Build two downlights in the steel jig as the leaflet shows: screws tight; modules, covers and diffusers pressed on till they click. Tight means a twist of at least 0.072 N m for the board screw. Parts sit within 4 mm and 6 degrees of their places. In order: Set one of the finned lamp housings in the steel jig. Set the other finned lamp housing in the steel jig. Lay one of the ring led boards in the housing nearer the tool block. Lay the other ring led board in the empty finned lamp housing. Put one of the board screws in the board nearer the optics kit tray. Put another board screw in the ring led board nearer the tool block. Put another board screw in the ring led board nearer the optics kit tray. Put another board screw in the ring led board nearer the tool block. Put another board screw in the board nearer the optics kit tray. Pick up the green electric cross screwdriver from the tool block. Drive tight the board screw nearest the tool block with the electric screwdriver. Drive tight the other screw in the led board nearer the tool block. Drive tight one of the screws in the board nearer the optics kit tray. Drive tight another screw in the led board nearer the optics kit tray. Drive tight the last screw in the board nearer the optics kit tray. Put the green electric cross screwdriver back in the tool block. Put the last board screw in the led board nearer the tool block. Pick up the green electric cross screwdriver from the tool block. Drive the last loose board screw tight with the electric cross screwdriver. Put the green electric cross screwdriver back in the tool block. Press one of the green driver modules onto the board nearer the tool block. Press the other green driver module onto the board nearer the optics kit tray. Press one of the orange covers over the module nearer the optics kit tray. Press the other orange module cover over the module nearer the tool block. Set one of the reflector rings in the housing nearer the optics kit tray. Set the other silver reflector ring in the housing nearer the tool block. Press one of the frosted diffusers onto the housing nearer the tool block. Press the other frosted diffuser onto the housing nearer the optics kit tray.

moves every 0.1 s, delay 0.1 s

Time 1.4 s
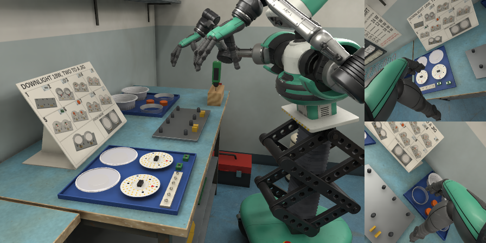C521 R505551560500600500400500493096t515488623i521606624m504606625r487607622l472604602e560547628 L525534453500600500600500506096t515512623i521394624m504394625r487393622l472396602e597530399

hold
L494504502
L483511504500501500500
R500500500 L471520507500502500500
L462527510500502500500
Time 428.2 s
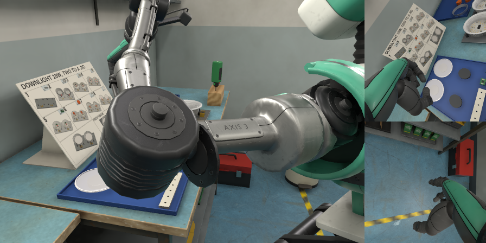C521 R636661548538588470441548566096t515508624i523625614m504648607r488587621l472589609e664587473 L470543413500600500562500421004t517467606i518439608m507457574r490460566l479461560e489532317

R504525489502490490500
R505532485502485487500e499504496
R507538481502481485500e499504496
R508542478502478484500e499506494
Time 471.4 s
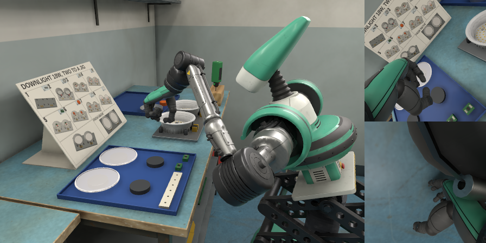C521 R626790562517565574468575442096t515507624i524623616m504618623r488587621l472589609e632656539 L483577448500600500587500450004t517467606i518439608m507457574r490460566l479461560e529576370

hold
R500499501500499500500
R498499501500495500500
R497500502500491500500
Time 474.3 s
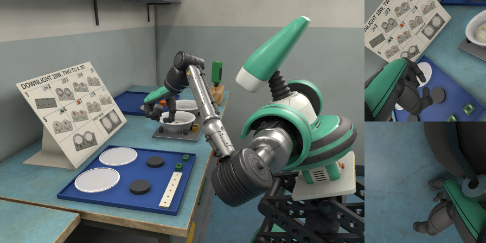C521 R624791563506565576477575438096t515507624i524623616m504618623r488587621l472589609e624657537 L483577448500600500587500450004t517467606i518439608m507457574r490460566l479461560e529576370

hold
hold
hold
hold
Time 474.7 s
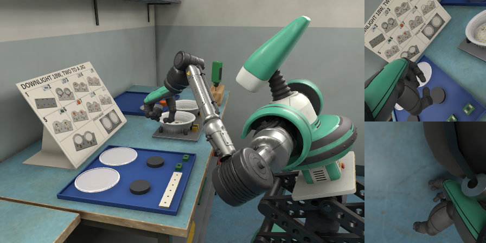C521 R624791563507565576477575438096t515507624i524623616m504618623r488587621l472589609e624657537 L483577448500600500587500450004t517467606i518439608m507457574r490460566l479461560e529576370

hold
R500500501
hold
hold
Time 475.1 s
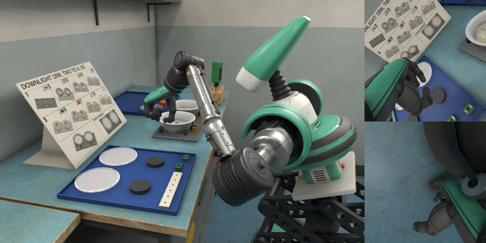C521 R624791564507565576477575438096t515507624i524623616m504618623r488587621l472589609e624657537 L483577448500600500587500450004t517467606i518439608m507457574r490460566l479461560e529576370

hold
Rm500504499
hold
Rm500503499
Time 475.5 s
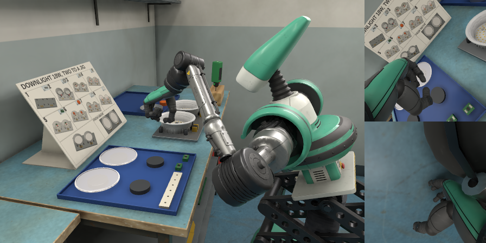C521 R624791564507565576477575438096t515507624i524623616m504620623r488587621l472589609e624657537 L483577448500600500587500450004t517467606i518439608m507457574r490460566l479461560e529576370

hold
hold
hold
hold
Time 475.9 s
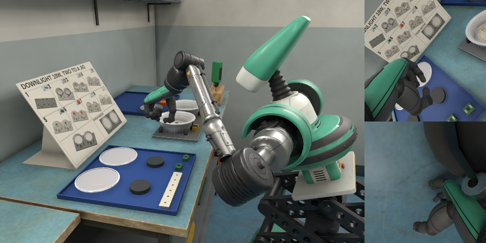C521 R624791564507565576477575438096t515507624i524623616m504621623r488587621l472589609e624657537 L483577448500600500587500450004t517467606i518439608m507457574r490460566l479461560e529576370

hold
hold
Ri499497502
hold
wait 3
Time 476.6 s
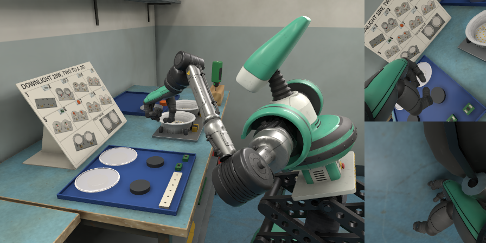C521 R624791564507565576477575438096t515508624i523620618m504621623r488587621l472589609e624657537 L483577448500600500587500450004t517467606i518439608m507457574r490460566l479461560e529576370

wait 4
Re503500501
hold
Re506500503
R500499500
